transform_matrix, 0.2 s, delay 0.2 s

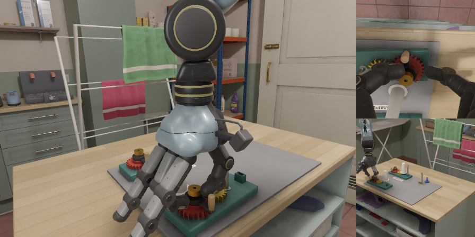R 655 20 924, 0 0 -100, 41 91 0, 31, tips 0 -30 159, 30 125 157, 0 25 160, -30 122 159. Camera 502 322 1163, 50 -83 -26, -86 -51 -3
matrix: -0.914 0.406 0.002 0.655 0.406 0.914 -0.002 0.020 -0.003 -0.001 -1.000 0.924; gripper: 0.031; thumb: 0.000 -0.030 0.159; index: 0.030 0.125 0.157; middle: 0.000 0.025 0.160; ring: -0.030 0.122 0.159

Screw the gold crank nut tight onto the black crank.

matrix: -0.914 0.405 0.000 0.662 0.405 0.914 -0.002 -0.008 -0.001 -0.002 -1.000 0.924; gripper: 0.027; thumb: 0.000 -0.026 0.157; middle: 0.000 0.024 0.159; ring: -0.030 0.125 0.156
